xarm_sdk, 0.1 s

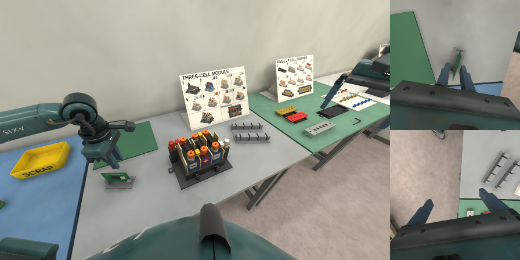R 451 -387 298, -1 -1 -100, 71 70 -1, 110. L 347 299 124, 1 -1 -100, -98 -19 -1, 24. Base. Camera 113 9 495, 75 8 -66, 10 -99 0
right.set_servo_cartesian([450.8, -386.8, 297.5, -179.5, 0.0, 134.5])
right.set_gripper_position(850)
left.set_servo_cartesian([347.5, 298.9, 124.1, -179.5, -0.4, -79.2])
left.set_gripper_position(185)
base.move(0.0, 0.0, 0.0)

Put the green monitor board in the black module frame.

right.set_servo_cartesian([451.0, -387.0, 297.4, -179.5, 0.0, 134.5])
left.set_servo_cartesian([333.0, 322.6, 106.1, -179.5, -0.4, -82.2])
base.move(0.1, 0.0, 0.0)
